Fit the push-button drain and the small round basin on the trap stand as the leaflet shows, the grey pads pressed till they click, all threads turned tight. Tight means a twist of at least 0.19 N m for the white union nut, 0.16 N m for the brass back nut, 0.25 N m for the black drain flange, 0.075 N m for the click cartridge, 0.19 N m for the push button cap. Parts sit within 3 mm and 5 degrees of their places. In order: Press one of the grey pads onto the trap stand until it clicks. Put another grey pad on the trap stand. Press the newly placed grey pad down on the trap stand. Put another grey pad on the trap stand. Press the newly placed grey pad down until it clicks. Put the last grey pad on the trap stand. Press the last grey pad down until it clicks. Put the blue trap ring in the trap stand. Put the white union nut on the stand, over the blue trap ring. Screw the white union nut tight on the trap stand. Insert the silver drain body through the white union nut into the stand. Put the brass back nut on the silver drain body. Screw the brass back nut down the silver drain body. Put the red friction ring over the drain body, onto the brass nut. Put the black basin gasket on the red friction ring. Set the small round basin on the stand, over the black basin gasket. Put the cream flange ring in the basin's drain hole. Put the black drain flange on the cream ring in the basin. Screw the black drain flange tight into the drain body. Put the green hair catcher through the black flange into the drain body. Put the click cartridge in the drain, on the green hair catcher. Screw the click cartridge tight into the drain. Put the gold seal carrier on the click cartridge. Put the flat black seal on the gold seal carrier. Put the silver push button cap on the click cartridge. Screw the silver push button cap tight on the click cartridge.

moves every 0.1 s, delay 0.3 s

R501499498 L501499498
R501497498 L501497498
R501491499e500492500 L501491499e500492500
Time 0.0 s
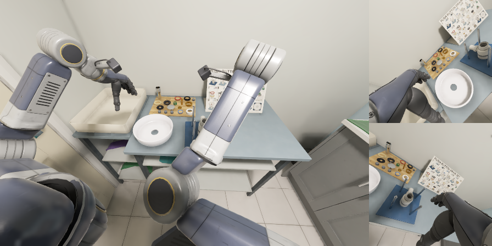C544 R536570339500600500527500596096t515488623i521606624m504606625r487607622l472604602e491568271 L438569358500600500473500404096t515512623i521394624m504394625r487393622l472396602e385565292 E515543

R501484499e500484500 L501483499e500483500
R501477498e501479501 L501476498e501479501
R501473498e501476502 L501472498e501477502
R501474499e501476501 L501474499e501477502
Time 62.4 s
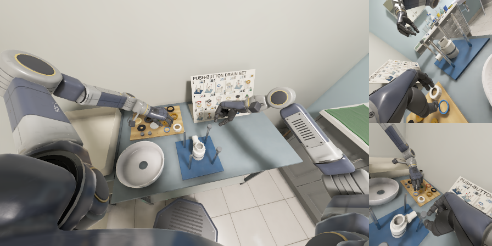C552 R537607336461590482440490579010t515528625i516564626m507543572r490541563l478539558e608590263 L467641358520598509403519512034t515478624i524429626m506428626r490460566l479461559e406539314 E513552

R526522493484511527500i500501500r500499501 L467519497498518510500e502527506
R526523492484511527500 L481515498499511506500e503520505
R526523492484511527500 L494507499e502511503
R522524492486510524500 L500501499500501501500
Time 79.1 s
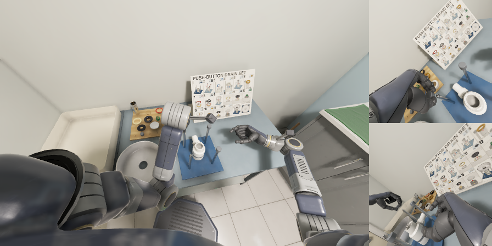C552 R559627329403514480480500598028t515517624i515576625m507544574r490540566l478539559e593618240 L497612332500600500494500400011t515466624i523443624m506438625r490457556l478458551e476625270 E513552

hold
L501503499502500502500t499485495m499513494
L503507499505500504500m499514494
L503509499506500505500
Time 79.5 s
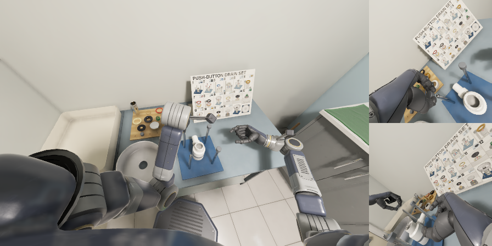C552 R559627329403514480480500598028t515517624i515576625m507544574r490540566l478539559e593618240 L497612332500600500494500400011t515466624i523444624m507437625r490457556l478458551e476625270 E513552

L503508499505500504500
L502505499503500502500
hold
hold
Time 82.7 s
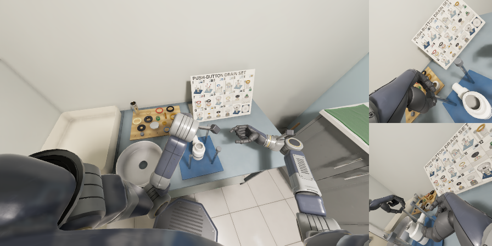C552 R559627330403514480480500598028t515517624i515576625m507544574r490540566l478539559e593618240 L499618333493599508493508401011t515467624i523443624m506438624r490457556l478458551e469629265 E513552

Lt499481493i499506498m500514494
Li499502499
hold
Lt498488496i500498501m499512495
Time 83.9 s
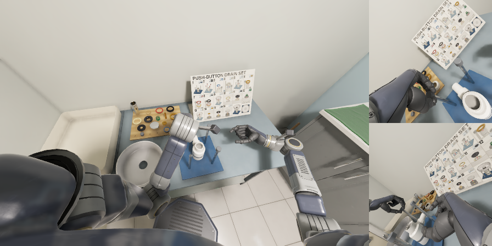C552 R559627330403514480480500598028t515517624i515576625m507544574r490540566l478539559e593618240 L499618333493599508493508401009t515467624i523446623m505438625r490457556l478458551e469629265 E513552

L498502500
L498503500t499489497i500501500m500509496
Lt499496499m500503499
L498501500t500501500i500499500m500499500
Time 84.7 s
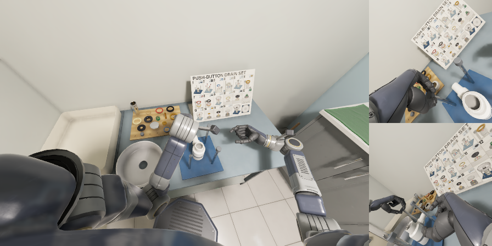C552 R559627329403514480480500598028t515517624i515576625m507544574r490540566l478539559e593618240 L499619333493599508493508401012t515469624i523446623m506437625r490457556l478458551e468629264 E513552

Lt500505500m500496500r500501503l500501503
Li501492501r500502507l501502506
Li500497501r500500504l500500503
L499498499i500498501r500500504l500500503
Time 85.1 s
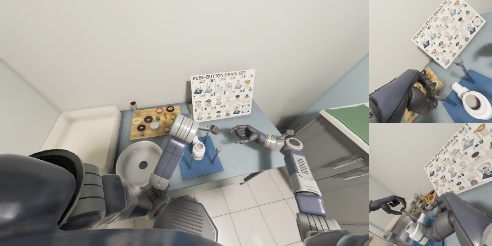C552 R559627329403514480480500598028t515517624i515576625m507544574r490540566l478539559e593618240 L499619333493599508493508401025t515474624i523437624m506432625r490458558l478459553e468629264 E513552

L497493499498501498500m501500500r500500502l500500502
L495488498496502496500r500500502
L494486498495503495500
L495487498495502496500r500501501l501500501
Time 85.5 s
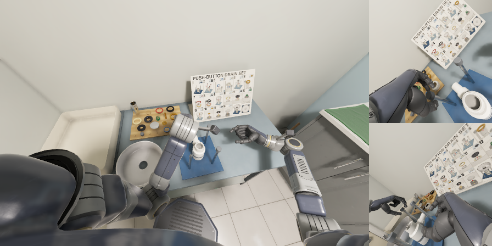C552 R559627329403514480480500598028t515517624i515576625m507544574r490540566l478539559e593618240 L499619333493599508493507401030t515476624i524431625m506431625r490459563l478460557e468629264 E513552

L496491499497501497500r500501501
hold
Lr500500501l500501501
Lt500496500i500504500m500504500
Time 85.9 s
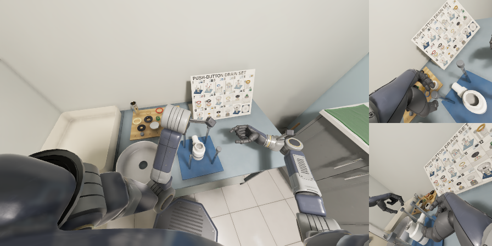C552 R559627329403514480480500598028t515517624i515576625m507544574r490540566l478539559e593618240 L497613332500600501490501400030t515476624i524431625m507431625r490459565l479460559e473627268 E513552

L499500499i500505500
Lt500496500i500505500m500504500
Lt500496500i500505500m500504500
Lt500496500i500505500m500504500
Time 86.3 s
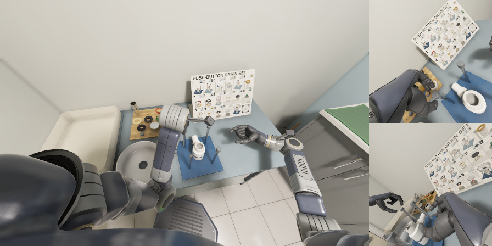C552 R559627329403514480480500598028t515517624i515576625m507544574r490540566l478539559e593618240 L497613332500600501490501401027t515474624i524433626m507433625r490460566l479461560e474626269 E513552

Lt500496500i500506500m500504500
Lt500496500i500506500m500505500
Lt500496500i500506500m500504500
Lt500496500i500506500m500505500
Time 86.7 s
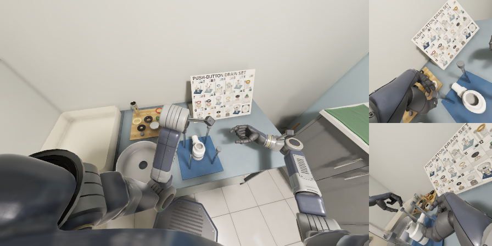C552 R559627329403514480480500598028t515517624i515576625m507544574r490540566l478539559e593618240 L497613332500600501490501401016t515469624i524439626m507438625r490460566l479461560e474626269 E513552

Lt500496500i500506499m500505500
Lt500496500m500505500
Lt500496500i500503500m500505500
L499500499t500496500m500504500
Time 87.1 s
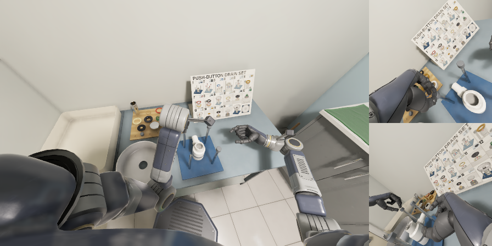C552 R559627329403514480480500598028t515517624i515576625m507544574r490540566l478539559e593618240 L497613332500600501490501401005t515465624i524446626m507443625r490460566l479461560e474626269 E513552

L499504499t500496500
L499507499t500498500m500501500
L499508499t500495498i499503498m499503498r500500499l500500499
L498511499t500495498i499502499m499502499r500500497l501500497
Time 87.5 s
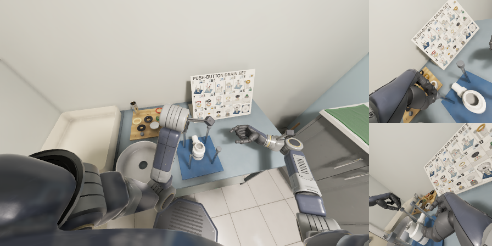C552 R559627329403514480480500598028t515517624i515576625m507544574r490540566l478539559e593618240 L497613332500600501490501401000t515460624i524449626m507449625r490460566l479461560e474626269 E513552

L498511499498500501500t501493498i499503499m499503499
Lt501488496i498506498m500505498r500500497
L497510498t501490497i499504499m500504499r500500497l500499498
Lt501493498i499504499m500503500
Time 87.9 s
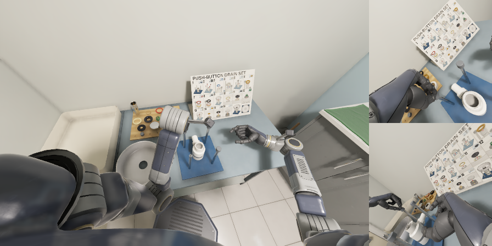C552 R559627330403514480480500598028t515517624i515576625m507544574r490540566l478539559e593618240 L497615333501600503490503401000t515459624i524451625m506451624r490460564l479461558e472628268 E513552

Lr500499498
Li499504498m500502499
L497509498r500499500
L493502499498503501500
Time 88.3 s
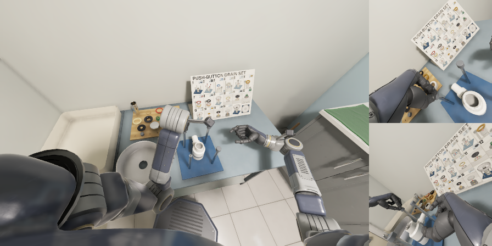C552 R559627330403514480480500598028t515517624i515576625m507544574r490540566l478539559e593618240 L497615333501600502490502401000t515459624i523452625m506452624r490460561l479460555e472627268 E513552

L485498501498506501500i499504499
L469506508499513501500t500500499i500498500m500496500r500500501l500500501
L455517513500521501500t500511500i501488501m501486501r500500502l500500502
L447527516500524500500t500517500i501480501m501481501r499500503l500501503
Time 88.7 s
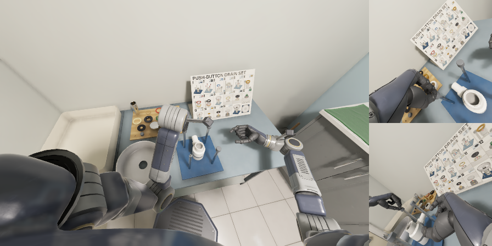C552 R559627330403514480480500598028t515517624i515576625m507544574r490540566l478539559e593618240 L496614333500600501487501401000t515459624i524451625m506451625r490459561l479460555e472627269 E513552

L447527517500525499500t500517500i500479501m500482500r500500502
L448527517500525500500i499487500m499489500r500500502l500500502
L448527517501525500500r500500502
L448527517501525500500e496493527
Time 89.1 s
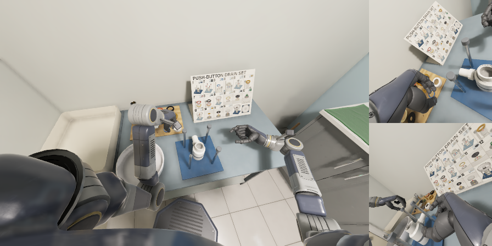C552 R559627329403514480480500598028t515517624i515576625m507544574r490540566l478539559e593618240 L477622339500600500457500410019t515471624i525438626m507436625r490459563l478461558e464630268 E513552

L448527517501525500500r500501501
L448527517501525500500r500501501
L449527516500524501500
L457527513500521501500
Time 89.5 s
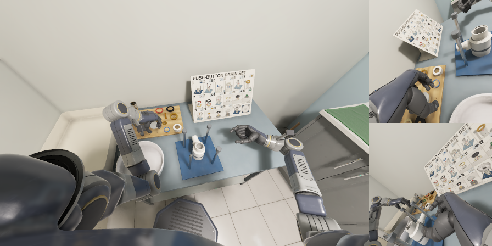C552 R559627329403514480480500598028t515517624i515576625m507544574r490540566l478539559e593618240 L454635347500600500427500432034t515477624i524429626m506428625r490459565l478461559e460628276 E513552

L467527510501517501500
L482517505501509501500
L494505501
hold
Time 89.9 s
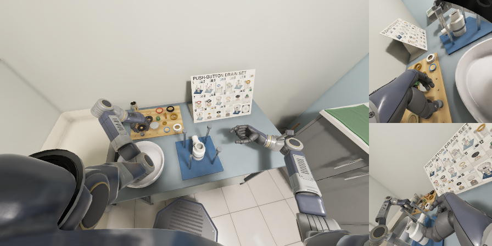C552 R559627329403514480480500598028t515517624i515576625m507544574r490540566l478539559e594618239 L434647354501600499408501460034t515478624i524429626m506428625r490460566l478461559e452623290 E513552

hold
L500499499500500500500
hold
hold
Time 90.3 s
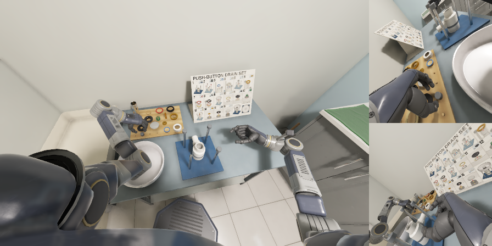C552 R559627329403514480480500598028t515517624i515576625m507544574r490540566l478539559e593618240 L431650355500600500406500465034t515478624i524429626m506428625r490460566l478461559e449622293 E513552

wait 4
L500500499
L501500499
hold
hold
hold
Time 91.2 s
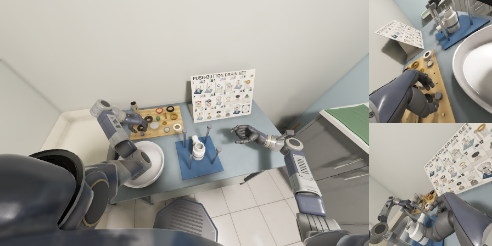C552 R559627329403514480480500598028t515517624i515576625m507544574r490540566l478539559e593618240 L431650355500600500406500465034t515478624i524429626m506428625r490460566l478461559e449622293 E513552

L501509498
L502518498
L501519499
L500514499
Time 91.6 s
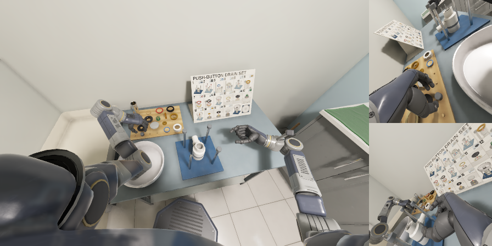C552 R559627329403514480480500598028t515517624i515576625m507544574r490540566l478539559e593618240 L431650355500600500406500465034t515478624i524429626m506428625r490460566l478461559e449622293 E513552

L500507499
L500502499
hold
Lt500497501i500506500m500504500
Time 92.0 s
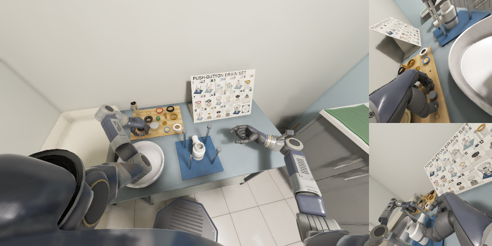C552 R559627329403514480480500598028t515517624i515576625m507544574r490540566l478539559e594618240 L432658355500600500406500465034t515478624i524429626m506428625r490460566l478461559e449623290 E513552

Lt500489501m500511500
Li500507499
Lt500494500i500507500m500505500
Lt500498499i500503500
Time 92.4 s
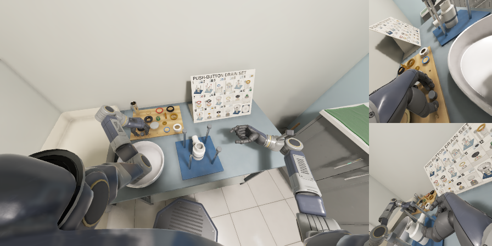C552 R559627329403514480480500598028t515517624i515576625m507544574r490540566l478539559e593618240 L432658355500600500406500465031t515476624i524431626m506430625r490460566l478461559e449623290 E513552

Lt501493497i499503499m500502498r500500499l501500499
Lt501488496i499504498m500505497r500500497l501500497
hold
Lt500492498m500504499r500500497
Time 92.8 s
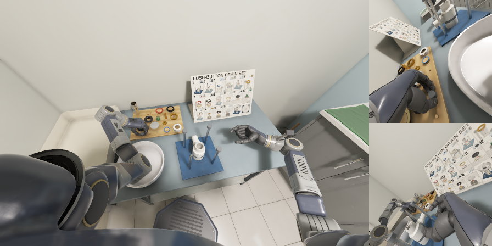C552 R559627329403514480480500598028t515517624i515576625m507544574r490540566l478539559e594618240 L432658355500600500406500465017t515470625i524438626m506437626r490460566l478461559e449623290 E513552

Lr500500497l501500498
Ll501499498
L500497499r500500497l500499498
L503486497500499500500r500500497l500500498
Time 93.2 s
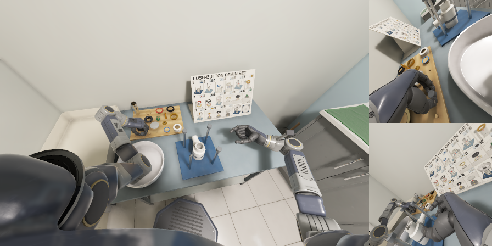C552 R559627329403514480480500598028t515517624i515576625m507544574r490540566l478539559e594618240 L432658355500600500406500465015t515468624i523439625m506438625r490460563l479461556e449623290 E513552

L508474494500497500500
L520467485500492500500r500499497l500499498
L531464476500487500500
L537464472500485500500e520510472
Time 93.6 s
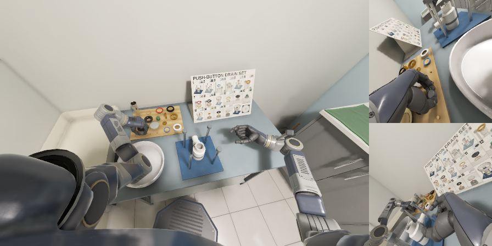C552 R559627329403514480480500598028t515517624i515576625m507544574r490540566l478539559e594618239 L433654354500600500407500464015t515468624i523439625m506438625r490460559l479460554e449623290 E513552

L538464471500484500500t500490497i500504499m500505498r500499499l500499499e517509473
L538464471500484499500t500488497i500505499m500506498
L537465472499484499500m499507497r499499499
L538468471499484499500t500488496i499505498r499499499
